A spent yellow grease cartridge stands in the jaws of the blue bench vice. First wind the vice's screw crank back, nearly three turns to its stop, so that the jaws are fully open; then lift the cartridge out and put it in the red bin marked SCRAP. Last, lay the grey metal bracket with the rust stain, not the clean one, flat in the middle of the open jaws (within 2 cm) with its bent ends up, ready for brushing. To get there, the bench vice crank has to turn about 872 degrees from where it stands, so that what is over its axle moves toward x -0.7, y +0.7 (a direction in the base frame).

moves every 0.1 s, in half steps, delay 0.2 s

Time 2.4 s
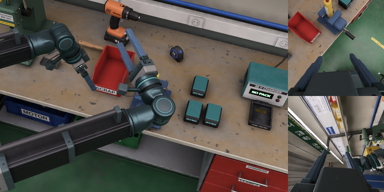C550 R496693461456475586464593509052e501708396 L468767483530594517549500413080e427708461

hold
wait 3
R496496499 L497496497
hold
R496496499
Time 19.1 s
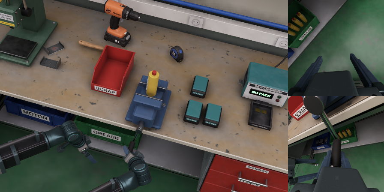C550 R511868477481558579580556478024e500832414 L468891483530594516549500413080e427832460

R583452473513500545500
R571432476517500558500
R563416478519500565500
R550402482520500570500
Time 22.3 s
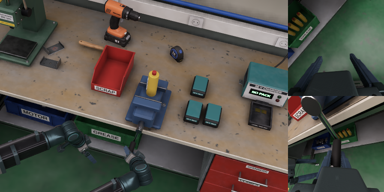C550 R510868477479558579579558478024e501832414 L468891483530594516549500413080e427832460

hold
hold
R504494499
R509496497500502500500
R510496496
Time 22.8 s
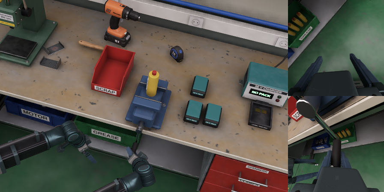C550 R512868476479558579579558479024e503832414 L468891483530594516549500413080e427832460

R511496497
R513496496
R514496495
R500498500500500500500
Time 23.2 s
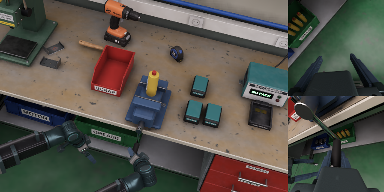C550 R514868476479558579579558478024e505832414 L468891483530594517549500413080e427832460

hold
R499498499
hold
hold
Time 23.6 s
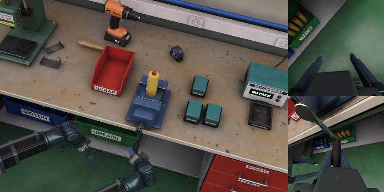C550 R514868476479558579579558479024e505832414 L468890483530594516549500413080e427832460

hold
hold
hold
hold
hold
hold
R499498499500500500528
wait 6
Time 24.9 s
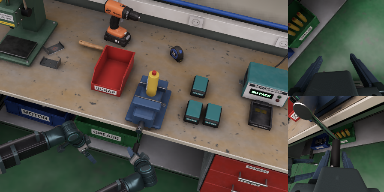C550 R514868476479558579579557478041e505832413 L468891483530594516549500413080e427832460

hold
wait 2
R497496494
R493494481501502501500
R489494463
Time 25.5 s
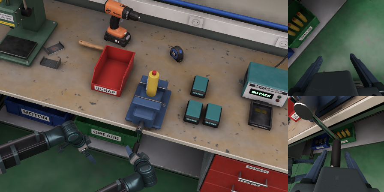C550 R514868476479558579579558479052e505832413 L468891483530594516549500413080e427832460

R484496449500500500500
R483498445
R483496445
R485496456
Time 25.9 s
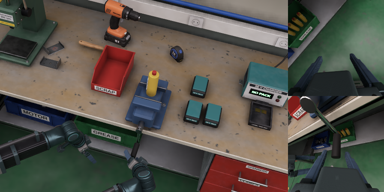C550 R512868469480557579578558478052e503832407 L468891483530594516549500413080e427832460

R488496467
R493498479
hold
hold
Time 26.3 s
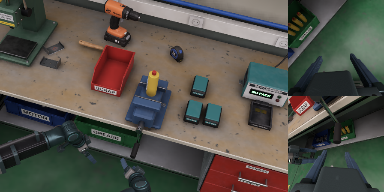C550 R509868459480557579578558478052e499832398 L468891483530594516549500413080e427832460

hold
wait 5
R499490499e500494500 L499490499e500494500
R499482499e500484500 L499482499e500484500
R499474499e501476501 L499474499e500476500
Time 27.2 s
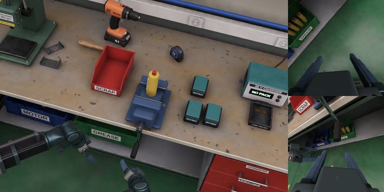C550 R509868458479557579578558478052e499832397 L468891483530594516549500413080e427832460

R500466500e501470501 L499466501e501470501
R499458501e501462501 L499458501e501462501
R497452500e500458500 L499452499e500458500
R499446499e500456497 L499446499e497456497
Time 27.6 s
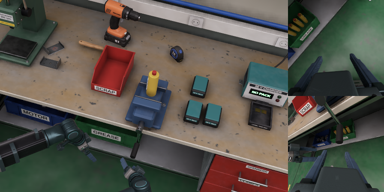C550 R509863458479557579578558478052e499827397 L468886483530594517549500413080e427827460

R499440499e501456496 L499440499e493456496
R499444499e500456497 L499442499e496456499
R499446499e501456499 L499444499e499456499
R500446500e501456499 L500442500e500456500
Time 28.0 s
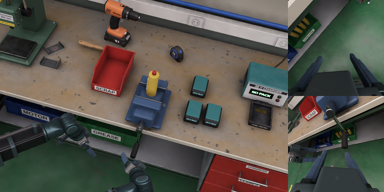C550 R509853458479556580578559479052e499817397 L468876483531594517549500413080e427817460

R499448499e500456500 L500444500e500456500
R499448499e500456500 L499444499e500456500
R499448499e500456500 L497444500e500456500
R499448499e501456501 L497444500e500456500
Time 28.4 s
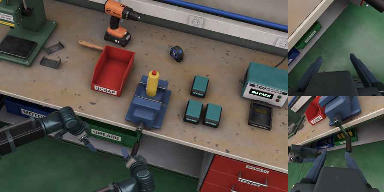C550 R509843458479556580578559479052e499807397 L468866483531593517549500413080e427807460

R497448500e500458500 L499444499e500458500
R497448500e501456501 L499444499e500456500
R500448500e501456501 L500444500e500456500
R500448500e503456500 L500444500e500456500
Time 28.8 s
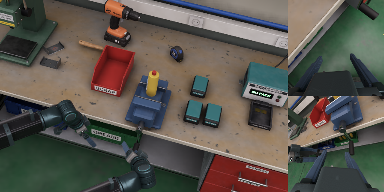C550 R509833458479556580578559479052e499797397 L468856483531593517549500413080e426797460

R499446499e501456499 L499442499e499456499
R497446500e500456500 L499442499e499456499
R499448499e500456500 L499442499e500456500
R499448499e500456500 L499444499e500456500
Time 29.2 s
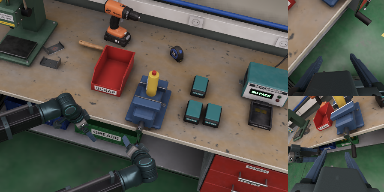C550 R509823458479556580578559479052e499787397 L468846483531593517549500413080e426787460

R499446499e501456499 L497442500e499456499
R497448500e500456500 L497444500e500456500
R497448500e500456500 L499444499e500456500
R499448499e500456500 L500444500e500456500
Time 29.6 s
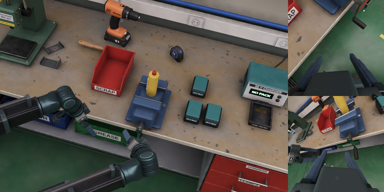C550 R509813458479556580578559479052e499777397 L468836483531593517549500413080e426777460

R499446499e501456499 L500442500e499456499
R499446499e501456499 L499442499e499456499
R499446499e500456500 L499442499e499456499
R499448499e501456501 L497444500e500456500
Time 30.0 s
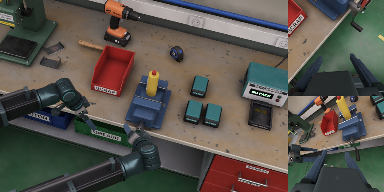C550 R509804458479556580578559479052e499767397 L468827483531593517549500413080e426767460

R497452500e501456501 L497446500e501456501
R497458500e500456506 L499452499e506456503
R499466499e501462504 L499462499e507462504
R499474499e501476501 L499474499e504476501
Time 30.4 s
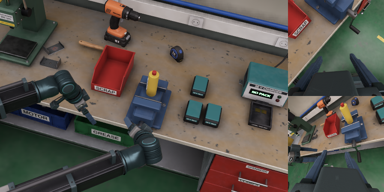C550 R509793458479556580578559479052e499757397 L468816483531593517549500413080e426757460

R497484500e501488501 L499486499e501488501
hold
hold
L501496501
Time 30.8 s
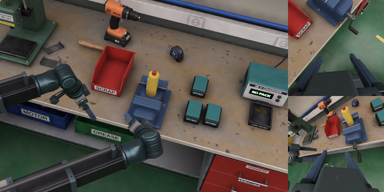C550 R509788458479557579578558478052e499751397 L468810483530594516549500413080e427751460

L517496514
L536496529
L560496545
L577496557500498500500
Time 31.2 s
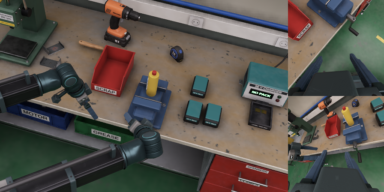C550 R509787458479557579578558478052e499751397 L471810485530594517549500413080e429751462

L591496565
L596496568
L598496570500498500500
R499496499 L595496570
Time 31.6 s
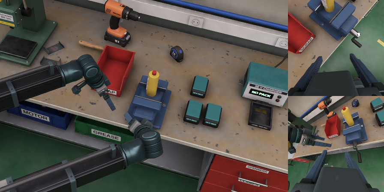C550 R509788458479557579578558478052e499751397 L489810498530594517550500413080e445751473

L587494561501498499500
L571494548
L552494533
L535494522500498500500
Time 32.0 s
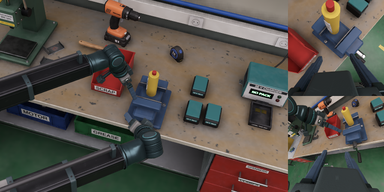C550 R509788458479557579578558478052e499751397 L509811512529594517551500414080e467751488

L517494509
L504494501
hold
hold
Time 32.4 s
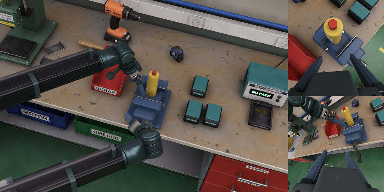C550 R509788458479557579578558478052e499751397 L516811517529594517552500414080e475751493

L511494506
L527494516501500499500
L545494526
L553494529
L548494526500500497500
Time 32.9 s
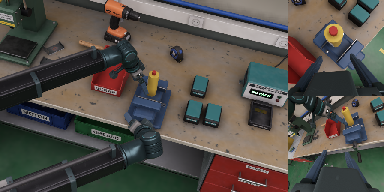C550 R509788458479557579578558478052e499751397 L520810519530594518552500414080e478751495

L536494520
L528494517
L525494515
L521494513
